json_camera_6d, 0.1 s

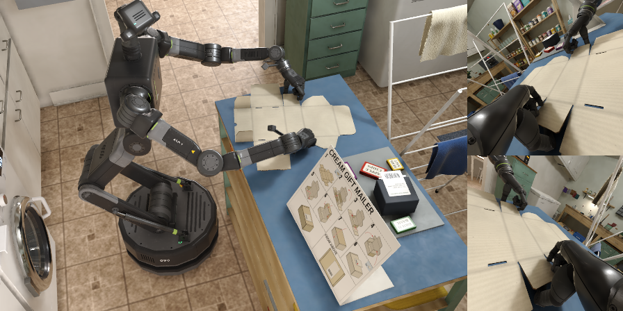R 278 -43 1952, 8 43 90, 66 -70 27, 25, tips 16 19 106, 16 75 108, 6 43 74, -10 40 66, -21 39 60. L 273 -254 2150, 9 86 50, -70 -30 65, 25, tips 16 -19 107, 16 -75 108, 6 -43 74, -10 -40 66, -21 -39 60. Base. Camera 1412, -4 -68 -73
{"right": {"position": [0.278, -0.043, 1.952], "rotation": [-0.744, -0.577, 0.337, 0.664, -0.697, 0.272], "gripper": 0.025, "thumb": [0.016, 0.019, 0.106], "index": [0.016, 0.075, 0.108], "middle": [0.006, 0.043, 0.074], "ring": [-0.010, 0.040, 0.066], "little": [-0.021, 0.039, 0.060]}, "left": {"position": [0.273, -0.254, 2.150], "rotation": [-0.711, 0.407, -0.573, -0.697, -0.302, 0.650], "gripper": 0.025, "thumb": [0.016, -0.019, 0.107], "index": [0.016, -0.075, 0.108], "middle": [0.006, -0.043, 0.074], "ring": [-0.010, -0.040, 0.066], "little": [-0.021, -0.039, 0.060]}, "base": [0.000, 0.000, 0.000]}

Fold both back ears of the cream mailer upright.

{"right": {"position": [0.279, -0.050, 1.951], "rotation": [-0.746, -0.600, 0.289, 0.661, -0.719, 0.216], "gripper": 0.025, "thumb": [0.017, 0.019, 0.106], "index": [0.016, 0.075, 0.108], "middle": [0.006, 0.044, 0.074], "ring": [-0.009, 0.040, 0.066], "little": [-0.021, 0.039, 0.059]}, "left": {"position": [0.273, -0.250, 2.146], "rotation": [-0.713, 0.375, -0.592, -0.695, -0.267, 0.668], "gripper": 0.025, "thumb": [0.016, -0.019, 0.107], "index": [0.016, -0.074, 0.107], "middle": [0.006, -0.043, 0.074], "ring": [-0.010, -0.040, 0.067], "little": [-0.021, -0.039, 0.060]}, "base": [0.000, 0.000, -0.001]}
